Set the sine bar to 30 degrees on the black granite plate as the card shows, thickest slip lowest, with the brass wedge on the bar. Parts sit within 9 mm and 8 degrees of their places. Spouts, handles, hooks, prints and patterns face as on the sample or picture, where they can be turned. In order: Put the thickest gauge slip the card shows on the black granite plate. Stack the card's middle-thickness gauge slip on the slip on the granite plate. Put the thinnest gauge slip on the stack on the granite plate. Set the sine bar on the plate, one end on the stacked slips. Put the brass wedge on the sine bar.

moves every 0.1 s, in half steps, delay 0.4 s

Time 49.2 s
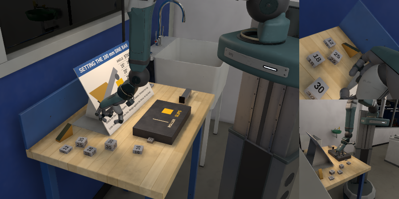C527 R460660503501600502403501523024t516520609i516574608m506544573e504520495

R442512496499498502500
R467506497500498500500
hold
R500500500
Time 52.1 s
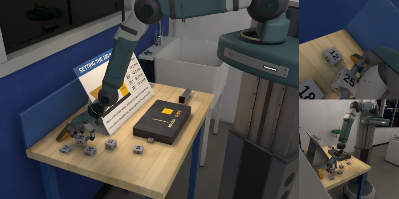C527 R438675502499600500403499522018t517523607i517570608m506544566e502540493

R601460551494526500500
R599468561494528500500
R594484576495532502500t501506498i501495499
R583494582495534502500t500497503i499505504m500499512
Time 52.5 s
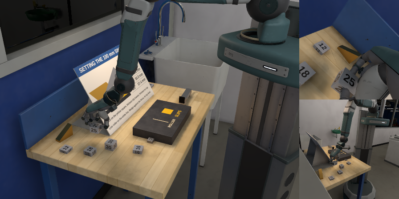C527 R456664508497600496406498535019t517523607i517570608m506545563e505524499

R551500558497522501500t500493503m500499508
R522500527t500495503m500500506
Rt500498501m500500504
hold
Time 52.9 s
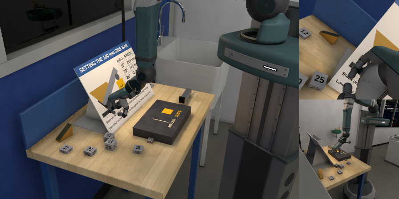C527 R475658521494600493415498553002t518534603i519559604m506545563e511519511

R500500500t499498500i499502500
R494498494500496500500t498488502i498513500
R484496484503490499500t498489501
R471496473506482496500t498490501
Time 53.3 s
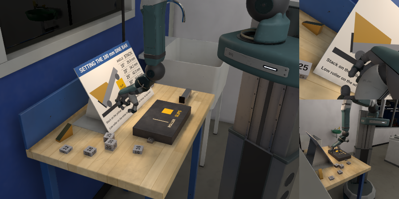C527 R480658526493600493419499559010t518529607i518565608m506544573e512519514

R462498463508476494500t499496499
R458506457510470495500t500498499
R455518452513468494500
R455532452511468493500
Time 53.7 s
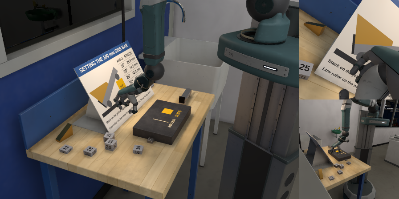C527 R479658525494600494417499556025t516520608i516575608m506543574e512518513

R458540456510470495500
R467538463510476497500
R476530472507480498500
R484518484505488498500
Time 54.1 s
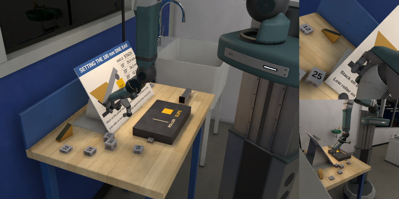C527 R469660516499600501407499536030t516516607i516578608m506543574e507521504

hold
R499500497
hold
hold
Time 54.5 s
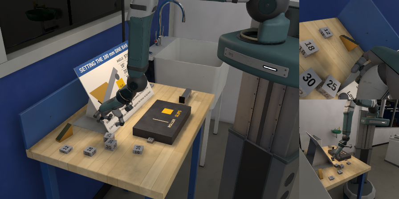C527 R463667510502600508402500521030t516516607i516578608m506543574e505528499

hold
R499514502
R499528502
R499538502
R499540504
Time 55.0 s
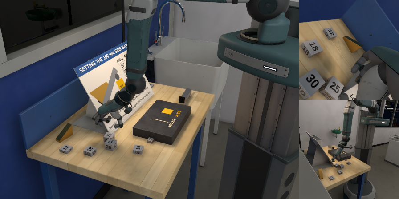C527 R463668509502600508402500520030t516516607i516578608m506543574e505528499

R501542503
R501540503t501504499i501494500
R500528500t502511499i502489500
R500514500t502512500i502488500
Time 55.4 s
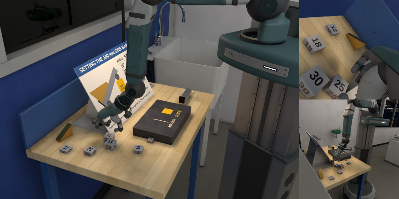C527 R463673510502600508402500520030t516516607i516578608m506543574e504532499

Rt500502500i500499499
Rt500501499i500499498m500500498
Rt500505497i501494496m500500497
Rt500507497i501492496m500500497
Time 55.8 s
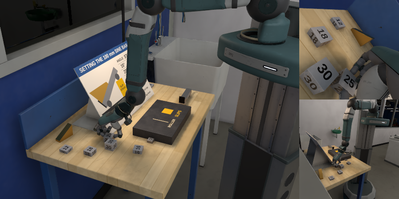C527 R463680510502600508402500520020t517522607i517571608m506543574e504540500

Ri501493497m500500497
Rt501509498i501490497m500500497
R500498500m500500497
R500490500m500500497
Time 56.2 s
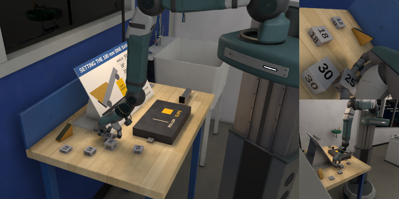C527 R463681510502600508402500520018t517523606i517570607m506544572e504541500

R500476500t501510497m500500497
R501456503499502502500
R506438506497506501500m500500497
R521428524495514502500
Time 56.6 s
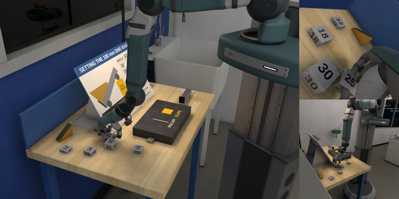C527 R463680510502600508402500520018t517523606i517570607m506544568e504540500

R539428546495520502500
R558448565493528502500m500501498
R567468575493532502500
R572486578493534502500
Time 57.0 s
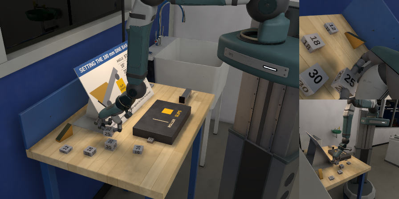C527 R464669512501600506403499524018t517523607i517570607m506544564e505529501

R573494581495534502500
R573500581495534502500
R573502581494534504500
R569504575494534504500
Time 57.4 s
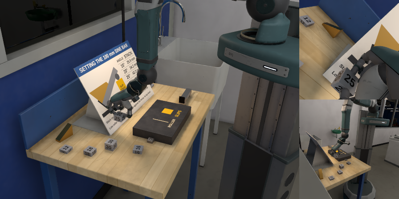C527 R475661524500600502409499542019t517523607i517570607m506545563e509522509

R565504569495530502500
R552504557497524501500
R538502541499518502500
R522500523499510502500
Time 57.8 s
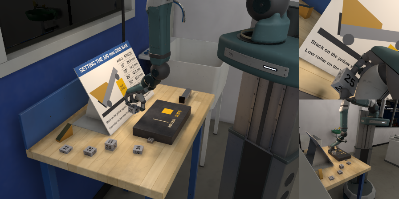C527 R491662541497600497424499565019t517523607i517570607m506545562e519522525

hold
R503498503
hold
hold
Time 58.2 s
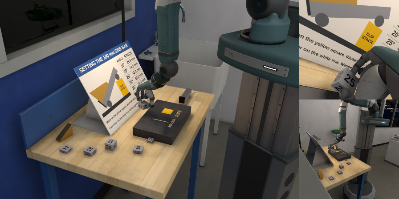C527 R499663549495600496433500574019t517523607i517570607m506545562e524522531

hold
B497500503
B489500510
B476500521
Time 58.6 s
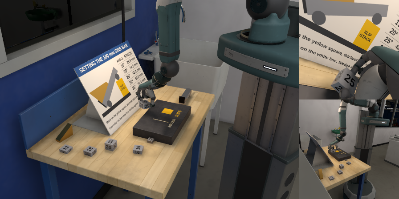C527 R499663550495600496433500575019t517523607i517570607m506545562e525522532

R502498501 B463499532
B452498543
B443497550
B436497555
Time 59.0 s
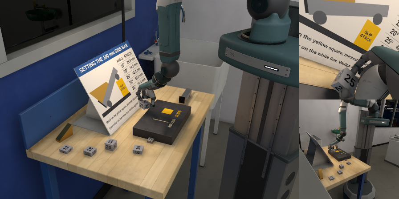C527 R500663549496600496431500573019t517523607i517570607m506545562e527522533

R500498500 B432497558
B431496560
B432496560
B438497555
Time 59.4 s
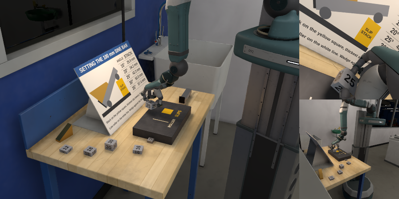C527 R508663550496600496423500564019t517523607i517570607m506545562e534522535

Rt500510496i502490497 B444497548
B453498541
B463498532
B476499520
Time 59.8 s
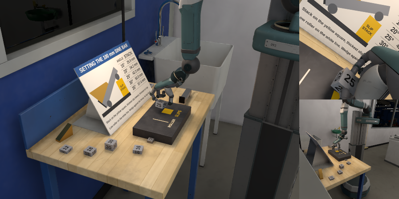C527 R519662552496600495414500550019t517523607i517570607m506545562e547522542

R499500497 B489499509
R498500499
hold
hold
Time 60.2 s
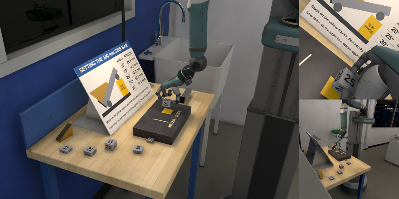C527 R525662555497600494408500540019t517523606i518570608m506545562e555522548

hold
R499516496 B500500500
R498532489499498502500
R497536490
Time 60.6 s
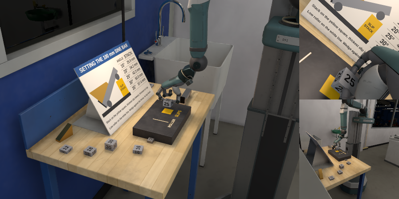C527 R525663555497600495408500540019t517523606i518570608m506545562e556522550

R499524497
R500514500
R502510501t500507497i501492497
Rt500503499i500497499
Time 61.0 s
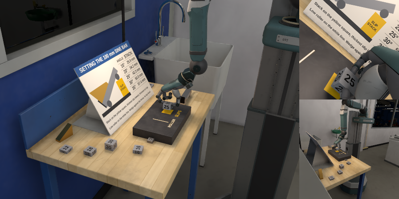C527 R525667554497600495408499539019t517523606i518570608m506545562e556526549

R501502498t500499500i500501500
Rt500496500i500503500
Rt499494501i500505500
Rt499495500i499505499m500499505
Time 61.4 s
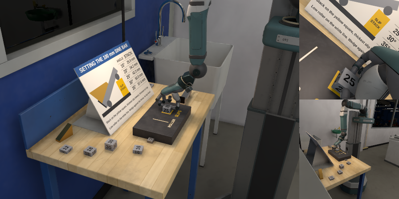C527 R525670554496600495408499539019t516524606i517570608m506545562e555530549

R500500500t500498500m500499506
Ri499501500m500500506
Rm500500506
Ri500499500m500500506
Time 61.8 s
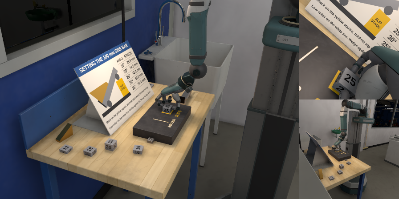C527 R525670554496600494408499539026t516518607i517575608m506544564e555530549

hold
hold
R499482497t500498501i500503500
R495466490499498502500
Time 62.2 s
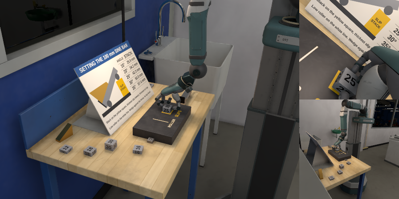C527 R525670554496600494408499539027t516518606i516576608m506544571e555530549

R480466465497494501500
R467478437495490502500t500499500
R455490416493488502500
R452498407492488504500
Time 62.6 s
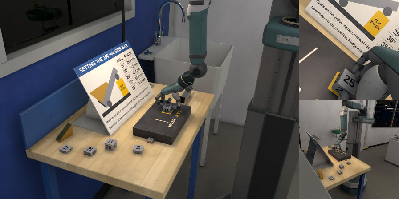C527 R525668554496600494408499539028t516517607i516577607m506544574e555529549

R451504404490488503500
R450506402490488503500
R450506402490490503500
R450506402490490503500
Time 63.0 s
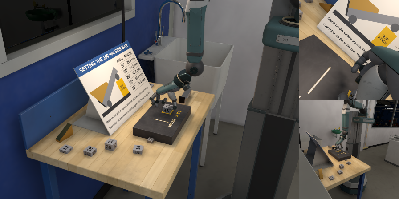C527 R517664539495599490405499532030t516515607i516579607m506544574e553525538

R450506402490490503500
R451508404491492501500
R454508407491494501500
R458506415491494501500
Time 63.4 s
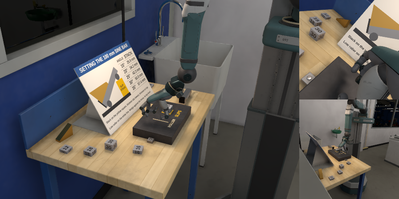C527 R508665522494599484403499526030t516515607i516579607m506544574e551527527

R467504431493496502500
R476502449496498501500
R487500472497498501500
R495500490
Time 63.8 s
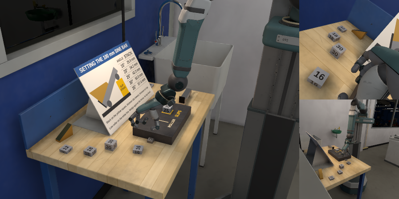C527 R498667503495597477402499520030t516515607i516579607m506544574e551531516

hold
R500500500
R500502500
R499518496498502499500
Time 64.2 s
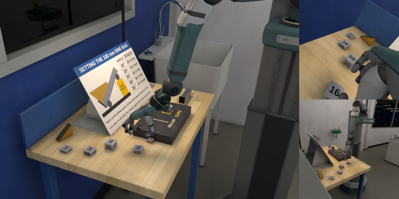C527 R493667494495597475402500518030t516515607i516579607m506544574e552534510

R498534493
R500548489
R500552489498500499500
R501550492
R501542498t500505499i500494500
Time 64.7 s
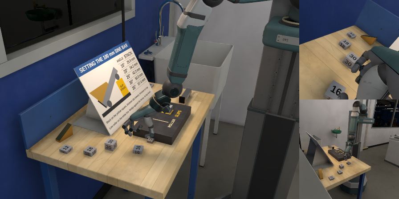C527 R493670493495596474402500518030t516515607i516579607m506544574e552535509

R500528500t501512499i501488500
R499514502t501512499i501488500
R498504499499500502500t500501500i500500499
R502502501t500501499i500498498m500500498
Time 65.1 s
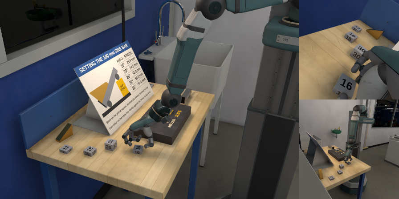C527 R493680491496596473402501519030t516516607i516578607m506544574e552545508

Rt500505498i501494497m500500497
Rt500507497i501492497m500500497
Rt501508498i502491497m500500497
Rt501510498i501490498m500500497
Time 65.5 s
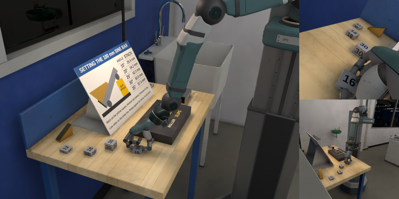C527 R493682491495596473402500519020t517523607i517571607m506544574e553550509

R500498500m500500497
R500490500t501510497m500500497
R499478502m500500497
R504462514500502500500
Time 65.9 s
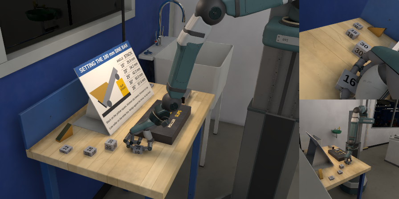C527 R493683491495596473402500519018t517523606i517570607m506544569e553550509

R515452529503502499500i502490496m500500497
R528446552504504499500
R536448572507504498500
R541452582509504499500m500501499
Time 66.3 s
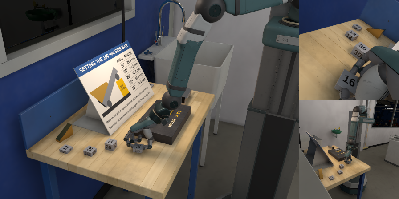C527 R494679492495596473402500519018t517523607i517570608m506544566e552545509

R544458586509504499500
R545462588510506497500
R545466590510508497500
R546472593510508497500
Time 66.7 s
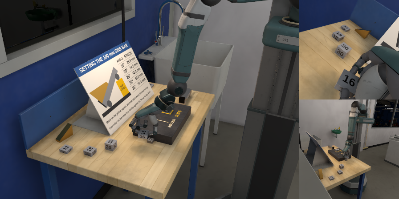C527 R500668505494597478402499522018t517523607i517570608m506544563e551532516

R548478593510510497500
R547482595510510497500
R547486595508512496500
R545490590508512496500
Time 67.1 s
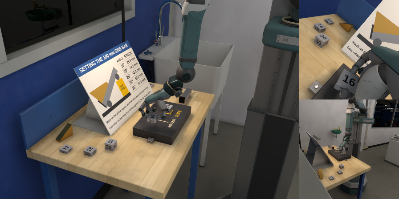C527 R508662521495598483403499526019t517523607i517570608m506545563e551525524

R541494582508510496500
R534494567508508496500
R526496552505506498500
R515498529
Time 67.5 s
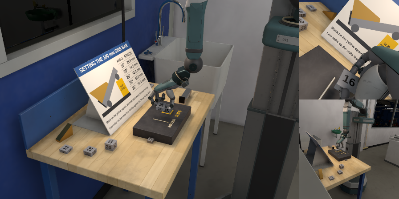C527 R519659542496599490406499534019t517523607i517570608m506545563e554519540

R506500513501502498500
hold
hold
R499512502501500503500
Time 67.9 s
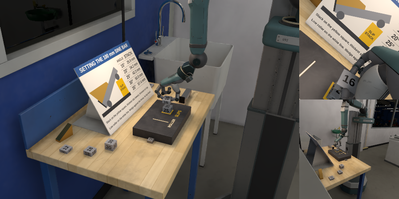C527 R524658553497600494408500538019t517523607i517570608m506545563e557518547

R499524502
R500530500501500503500
R500526500
R500518500
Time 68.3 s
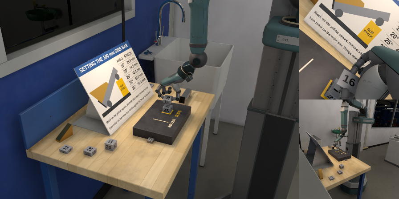C527 R525658553498600494408500539019t517523607i517570608m506545563e557518548

R503512503
R502506505
R502506505t500508498i501493497
R501506503t500503499i500497499
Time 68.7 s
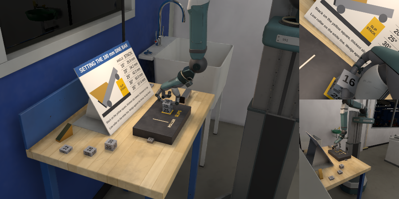C527 R524664553496600495408498539019t517523607i517570608m506545563e556524548

Rt500499500i500501500
R502502501500500500500t500496500i500503500
Rt499494501i500505500
Rt499495500i499505500m500499505
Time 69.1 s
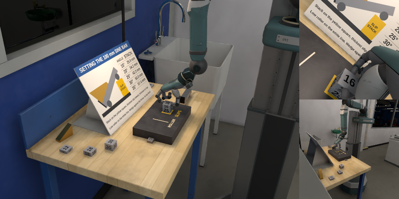C527 R525666554496600495408498539019t517523607i517570608m506545563e556525549

Rt499498500m500498507
Ri499501500m500499507
Rm500500506
hold
